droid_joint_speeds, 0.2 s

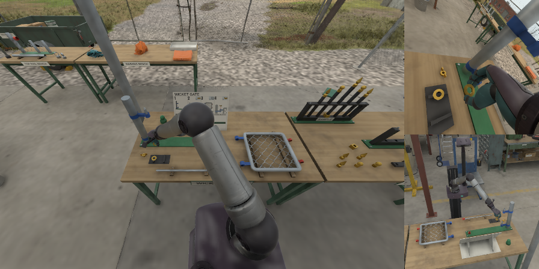R joints -36 55 8 81 7 4 -16, 538 457 902, 5 6 -100, 67 74 8, 27, tips 15 25 124, 24 67 125, 6 67 125, -10 41 57, -22 41 52. Torso joints 730. Base. Head 0 50. Camera 19 156 1611, 64 0 -77, 0 -100 0

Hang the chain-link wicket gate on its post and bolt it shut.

[-0.40, 0.23, -0.68, -0.59, 0.26, 0.25, 0.51, 0.88, 0.000, 0.005, 0.000, 0.000, -0.006, -0.003, 0.000, -0.006, -0.003, 0.000, 0.000, 0.000, -0.001, 0.005, -0.004, 0.000, 0.000, 0.000, 0.00, 0.00, 0.00]
